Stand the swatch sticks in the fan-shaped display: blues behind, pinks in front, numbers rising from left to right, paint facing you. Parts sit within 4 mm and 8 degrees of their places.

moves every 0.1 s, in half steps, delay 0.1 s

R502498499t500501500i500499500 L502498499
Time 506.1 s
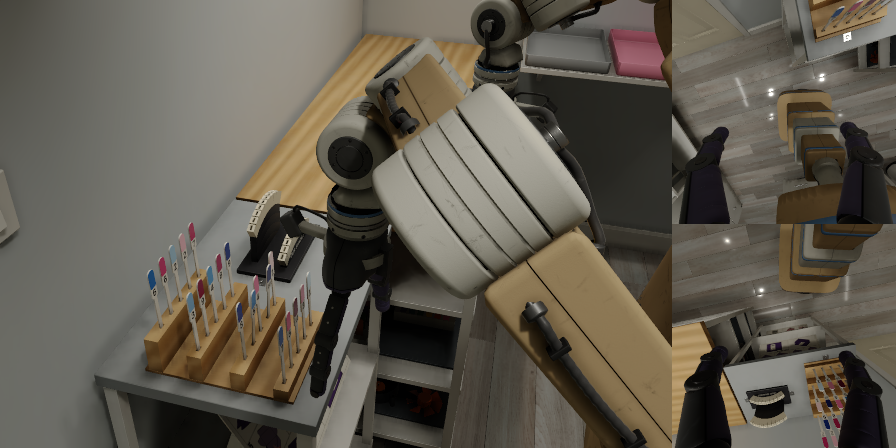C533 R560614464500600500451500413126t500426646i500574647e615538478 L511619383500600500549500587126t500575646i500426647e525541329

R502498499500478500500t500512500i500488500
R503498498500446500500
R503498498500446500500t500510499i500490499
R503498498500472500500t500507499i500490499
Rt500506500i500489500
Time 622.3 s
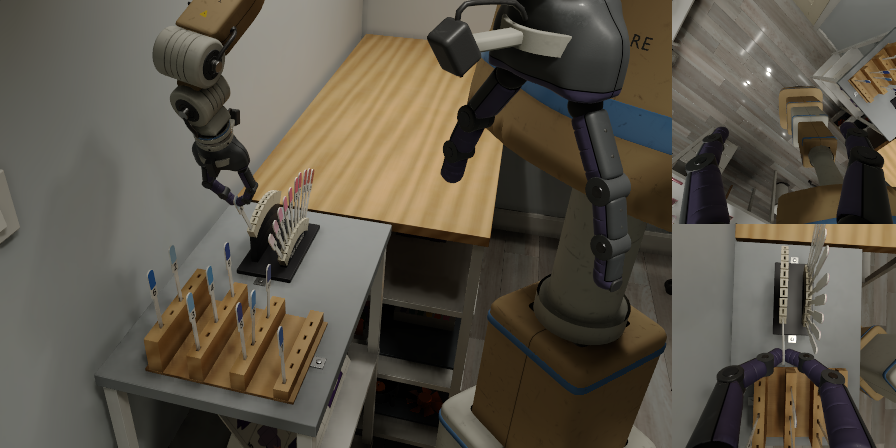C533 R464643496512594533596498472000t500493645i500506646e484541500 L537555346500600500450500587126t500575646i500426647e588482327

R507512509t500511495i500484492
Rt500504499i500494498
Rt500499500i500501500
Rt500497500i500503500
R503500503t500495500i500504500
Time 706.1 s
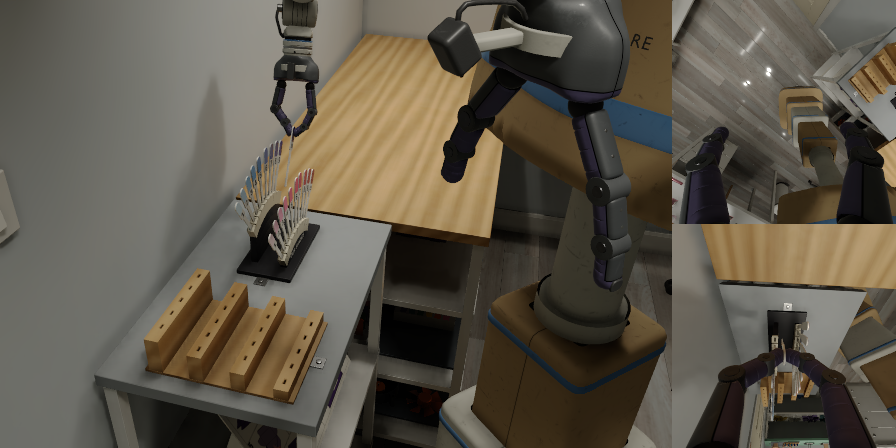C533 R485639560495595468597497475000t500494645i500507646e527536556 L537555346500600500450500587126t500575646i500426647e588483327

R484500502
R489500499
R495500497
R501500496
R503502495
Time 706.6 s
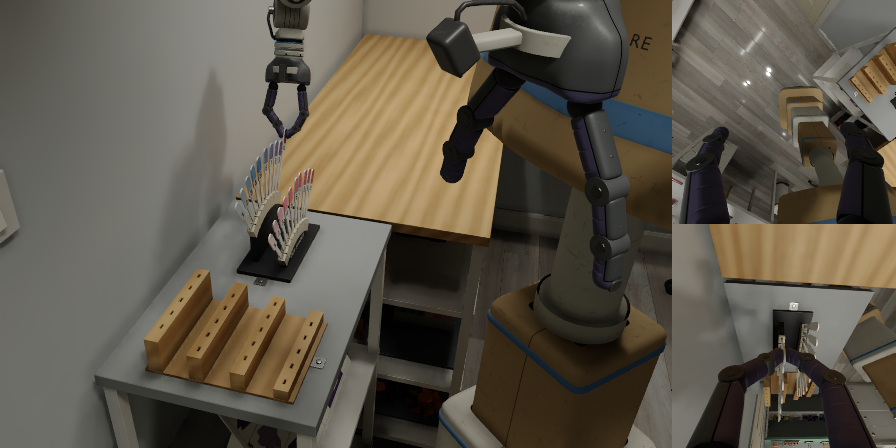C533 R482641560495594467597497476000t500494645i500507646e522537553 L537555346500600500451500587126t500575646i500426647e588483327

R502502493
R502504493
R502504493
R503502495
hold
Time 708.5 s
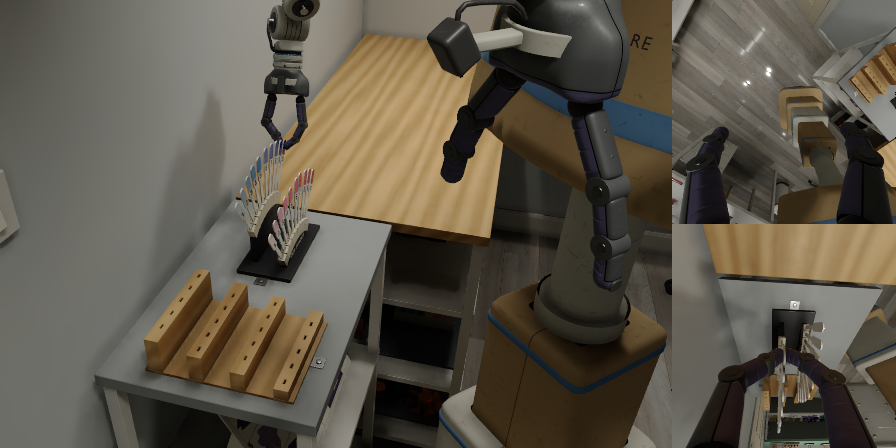C533 R481646557495594467597497476000t500494645i500507646e519537552 L537555346500600500450500587126t500575646i500426647e588483327

Rt500499500i500501500
Rt500497500i500503500
Rt500495500i500504500
Rt500494500i500506500
hold
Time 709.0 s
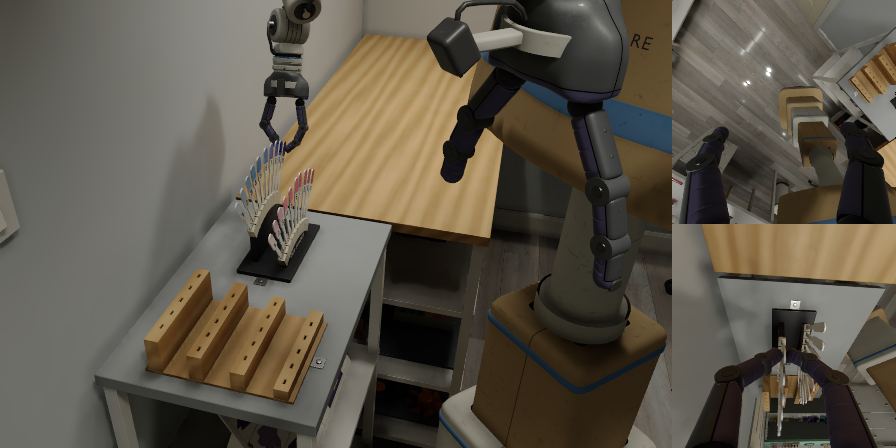C533 R481647556495594467597497476005t500489645i500510646e518538551 L537555346500600500450500587126t500575646i500426647e588483327

Ri500503500
R504492501t500496500i500504500
R507476509
R512460515
R529450507503498497500e535478522
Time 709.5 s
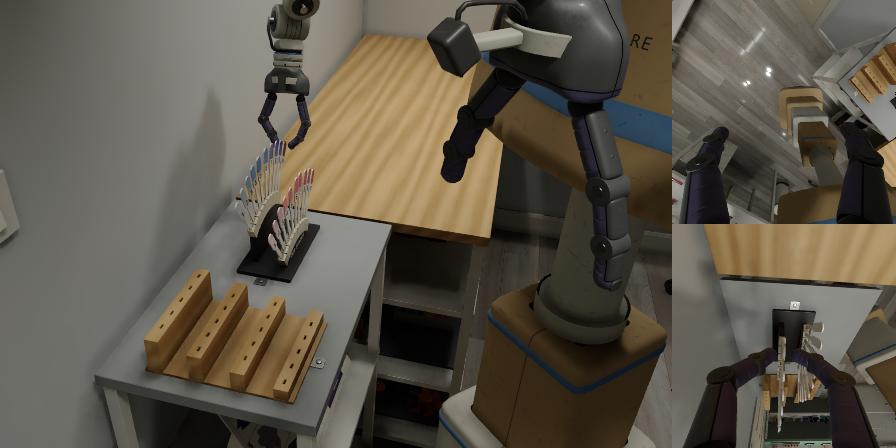C533 R482643559495594467597497475017t500483645i500517646e521536553 L537555346500600500450500587126t500575646i500426647e588483327

R545448492507496494500t500493500i500507500e544470525
R566448469510492491500t500485500i500515500
R579454447511488489500
R587458439513488488500t500492500
R586464437511488489500
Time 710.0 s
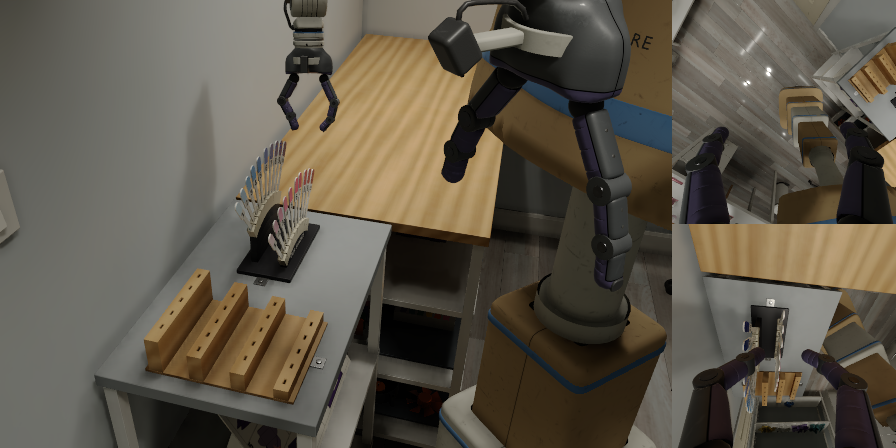C533 R496632552503597475598493481044t500469646i500530646e535529559 L537555346500600500450500587126t500575646i500426647e588483327

R583470438509490489500
R574474444506492492500
R557478457
R540484470e525500501
R522492483e513504501
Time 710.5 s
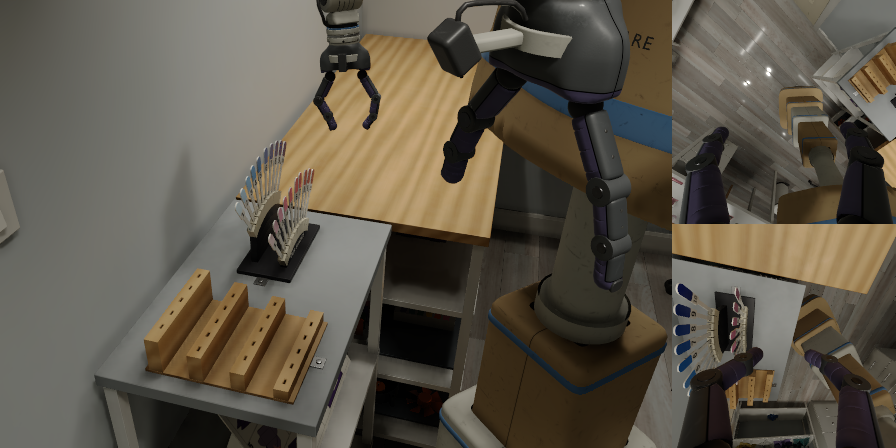C533 R515625538510598483598488487048t500467646i500532646e550522561 L537555346500600500450500587126t500575646i500426647e588483327

R511496493499500498500
hold
hold
hold
hold
hold
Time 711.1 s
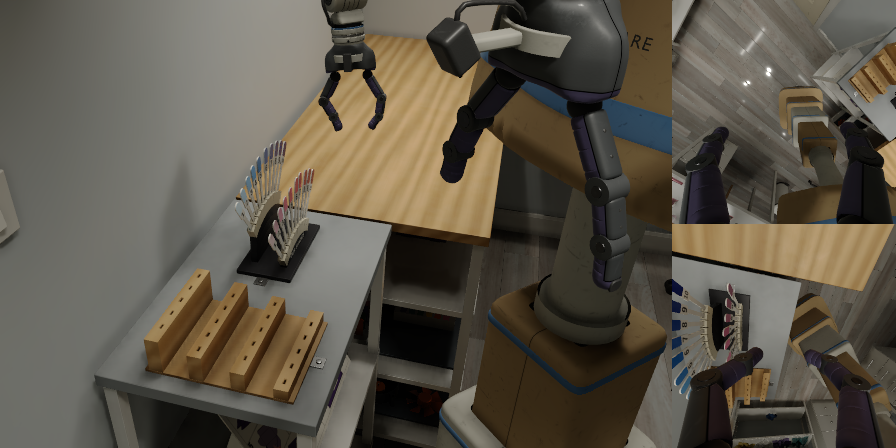C533 R516625537511598483598487487048t500467646i500532646e550522561 L537555346500600500450500587126t500575646i500426647e588483327

R502500501
hold
R502498499
hold
hold
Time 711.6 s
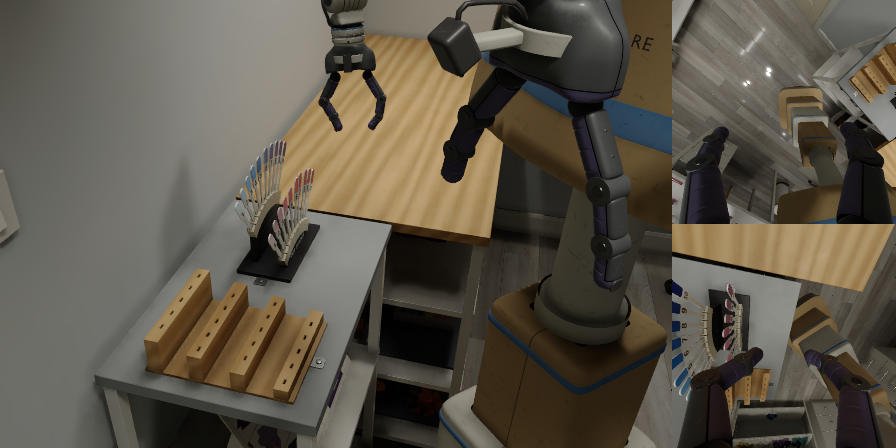C533 R516625537511598483598487487048t500467646i500532646e550523561 L537555346500600500450500587126t500575646i500426647e588483327

hold
hold
hold
hold
hold
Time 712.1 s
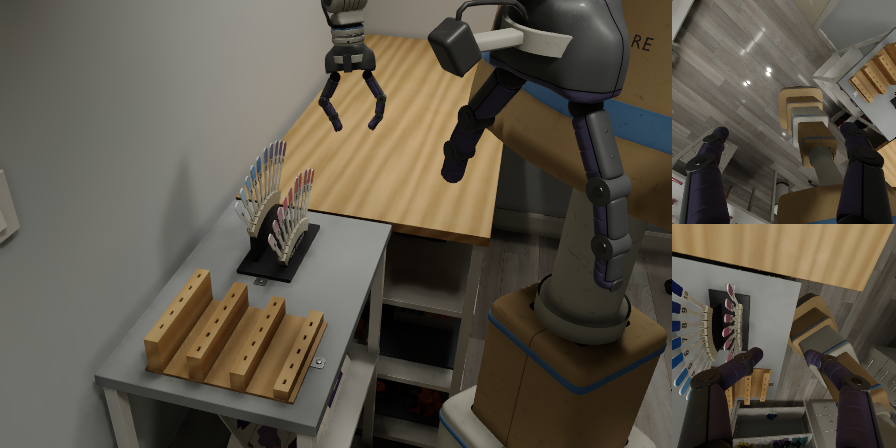C533 R516625537511598483598487487048t500467646i500532646e550523561 L537555346500600500450500587126t500575646i500426647e588483327

done
